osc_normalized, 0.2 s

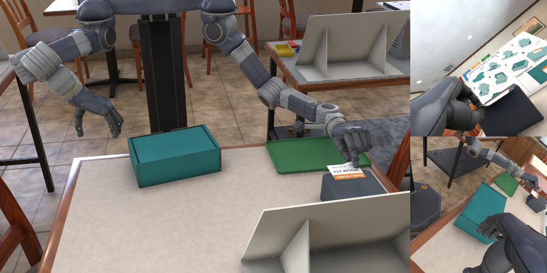R 545 -176 907, -8 -13 -99, -21 97 -11, 68, tips 15 5 125, 21 88 125, 4 89 125, -12 89 122, -28 91 109. L 694 466 830, 85 0 -53, -53 0 -85, 0, tips 16 -46 122, 16 -59 125, 6 -44 70, -10 -41 62, -22 -40 56. Base. Camera 1527 30 1428, -86 7 -50, 10 99 -4

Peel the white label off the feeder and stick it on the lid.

[0.000, 0.000, 0.000, 0.000, 0.000, 0.000, -0.42, 0.000, 0.000, 0.000, 0.000, 0.000, 0.000, 0.000, 0.000, 0.000, 0.000, 0.000, 0.000, 0.000, 0.000, 0.000, 0.001, 0.003, 0.010, 0.000, 0.000, 0.000, 1.00, 0.005, -0.027, -0.014, 0.005, 0.016, -0.007, 0.000, 0.000, 0.000, 0.000, 0.000, 0.000, 0.004, 0.000, -0.007, 0.000, 0.000, 0.000]
